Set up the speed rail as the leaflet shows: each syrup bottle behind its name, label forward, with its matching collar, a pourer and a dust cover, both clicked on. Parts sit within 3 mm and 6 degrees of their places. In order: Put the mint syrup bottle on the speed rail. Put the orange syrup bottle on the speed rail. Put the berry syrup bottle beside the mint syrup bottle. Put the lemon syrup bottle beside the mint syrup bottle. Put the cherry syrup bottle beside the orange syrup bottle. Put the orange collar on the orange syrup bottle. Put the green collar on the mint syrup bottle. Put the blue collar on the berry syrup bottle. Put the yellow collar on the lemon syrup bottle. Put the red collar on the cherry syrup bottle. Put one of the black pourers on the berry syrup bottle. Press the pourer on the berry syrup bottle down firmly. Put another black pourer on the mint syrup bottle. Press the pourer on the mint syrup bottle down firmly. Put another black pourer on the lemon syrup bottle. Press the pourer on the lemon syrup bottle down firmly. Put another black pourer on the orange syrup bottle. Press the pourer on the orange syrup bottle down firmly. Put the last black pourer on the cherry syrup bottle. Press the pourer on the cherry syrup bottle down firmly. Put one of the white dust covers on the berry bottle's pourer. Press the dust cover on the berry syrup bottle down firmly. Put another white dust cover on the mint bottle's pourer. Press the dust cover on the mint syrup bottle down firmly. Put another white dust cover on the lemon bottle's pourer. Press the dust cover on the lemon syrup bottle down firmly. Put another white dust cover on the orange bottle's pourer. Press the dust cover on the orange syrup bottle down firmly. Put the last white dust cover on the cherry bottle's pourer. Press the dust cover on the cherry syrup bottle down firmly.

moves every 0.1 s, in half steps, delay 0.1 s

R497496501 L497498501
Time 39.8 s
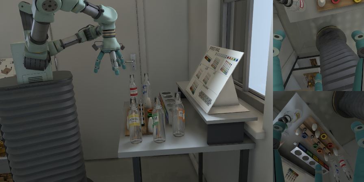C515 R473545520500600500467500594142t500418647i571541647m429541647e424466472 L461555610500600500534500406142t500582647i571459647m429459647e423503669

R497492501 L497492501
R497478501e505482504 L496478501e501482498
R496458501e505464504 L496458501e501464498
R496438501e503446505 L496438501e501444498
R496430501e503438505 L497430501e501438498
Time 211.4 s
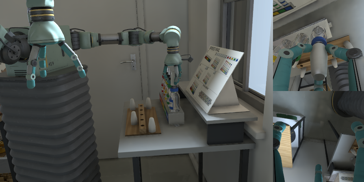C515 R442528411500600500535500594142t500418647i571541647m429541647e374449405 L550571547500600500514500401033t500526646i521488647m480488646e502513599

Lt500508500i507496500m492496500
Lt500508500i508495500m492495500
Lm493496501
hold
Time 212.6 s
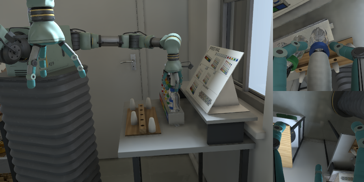C515 R442528411500600500535500594142t500418647i571541647m429541647e374449405 L550581547500600499514499401054t500535646i530483646m470483647e502519599

hold
hold
hold
hold
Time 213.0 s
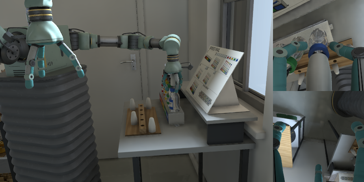C515 R441528410500600500535500594142t500418647i571541647m429541647e374449405 L550581546501600499515498401054t500535646i530483646m470483647e502519598

hold
L496518507
L496496507
L496462507
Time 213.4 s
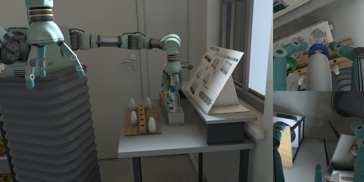C515 R441528410500600500535500594142t500418647i571541647m429541647e375449405 L550581547501600499514499401054t500535646i530483646m470483647e502519599

L497420503
L496374501
L490342499t500497500i497502500m502501500
L481332494500490500500t500498500i496502499m504502499e503408486
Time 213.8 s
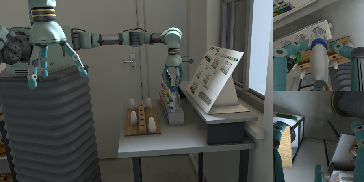C515 R442528411500600500535500594142t500418647i571541647m429541647e374449405 L550566547500600500514500401053t500534646i530483646m470483647e502510600

L475340485500478500500i498501500m502501500e500416481
L468370475500460500500t500498500i497502499m504502499
L459410465500446500500t500493499i492505498m509505498
L446468455499436502500t500499500i499501500m502501500
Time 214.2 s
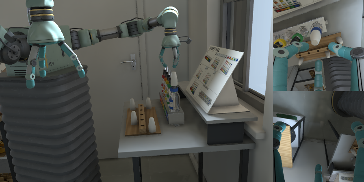C515 R442528411500600500535500594142t500418647i571541647m429541647e374449405 L546545543501600500531499405042t500530646i525486645m475486646e502498598

L434520444499432502500i503498501m497498501
L425572439499430502500t500503501
L424606437500430500500
L426628437500430500500e508616471
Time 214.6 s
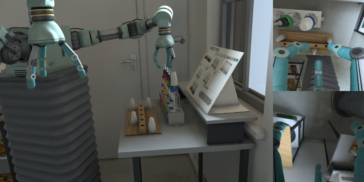C515 R442528411500600500535500594142t500418647i571541647m429541647e374449405 L536552534500600500563500422047t500532646i527484646m473484647e503505596

L429638441500430500500
L433644442500430500500
L434644446500428500500
L437642449500428500500e487606464
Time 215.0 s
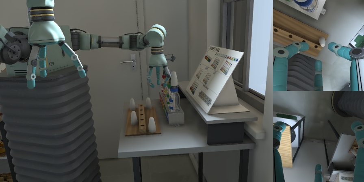C515 R442528410500600500535500594142t500418647i571541647m429541647e374449405 L525574525500600500587500451048t500532647i528484646m473484647e503524591

L442636453497430501500e484592465
L450620460498440499500e484578467
L460604468498452499500e486560472
L472580478500470500500e490540480
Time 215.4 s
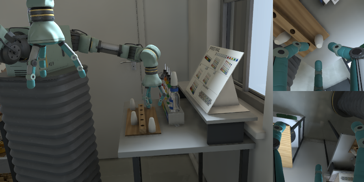C515 R442528410500600500535500594142t500418647i571541647m429541647e374449405 L517594518500600500598500483048t500532647i528484646m473484647e500538586

L484562491e492528487
L492536497e494516492
L496518501e497508497
hold
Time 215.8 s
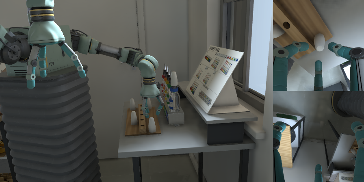C515 R442528410500600500535500594142t500418647i571541647m429541647e374449405 L515602516500600500599500489048t500532647i528484646m473484647e499541585

hold
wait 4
L501496503
hold
hold
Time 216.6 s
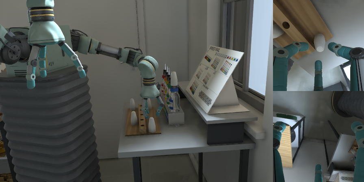C515 R442528410500600500535500594142t500418647i571541647m429541647e374449405 L515602516500600500599500489048t500532647i528484646m473484647e499541585

hold
hold
L497512501
L500526500
L501550498
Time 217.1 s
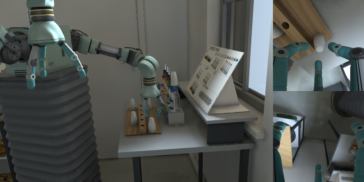C515 R442528410500600500535500594142t500418647i571541647m429541647e374449405 L516604516500600500599500489048t500532647i528484646m473484647e499542585

L501564498
L500572500
L497572501
L497560501
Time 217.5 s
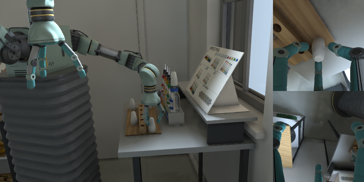C515 R442528410500600500535500594142t500418647i571541647m429541647e374449405 L516614516500600500599500489048t500532647i528484646m473484647e497547583

L497546503t500496500i497502500m504502500
L497528503t500495500m504503500
Lt500495500i496502500m504503500
Lt500495500i496502500m504503500
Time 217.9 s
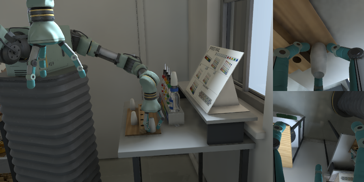C515 R442528410500600500535500594142t500418647i571541647m429541647e374449405 L516620516500600500599500489040t500527647i525486646m476486647e495551582

Lt500495500m504502500
Lt500495500i496502500m505502500
Lt500500499m501500500
Lt500499499i499501500m502502499
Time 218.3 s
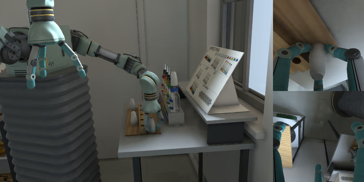C515 R442528410500600500535500594142t500418647i571541647m429541647e374449405 L516621516500600500599500489033t500524647i522487647m479487647e495551582

Lt500494498i495503498m507505497
Lt500490496i490506495m512508494
L499494502t500488496i487508494m514509493
L499480502
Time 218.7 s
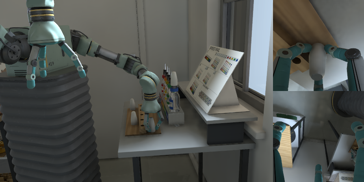C515 R442528410500600500535500594142t500418647i571541647m429541647e374449405 L516621516500600500599500489030t500522646i521488646m480489646e495551582

L499460502i487507494m514507494
L499428504
L501400504
L503370509
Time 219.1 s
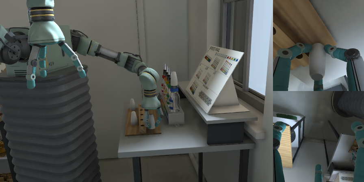C515 R442528410500600500535500594142t500418647i571541647m429541647e374449405 L516612516500600500599500489030t500522646i521488646m480488646e497546584

L506350513t500492497i489506495m511507495
L511338523t500494497i491505496m509506496
L515336530t500493497i490505496m510506496
L523340544
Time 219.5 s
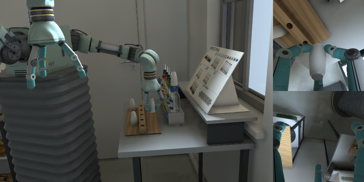C515 R442528410500600500535500594142t500418647i571541647m429541647e374449405 L518589518500600500599500489031t500522646i521488646m480489646e502532587

L533346559t500492497
L544358576m511506495
L554370592
L564386606
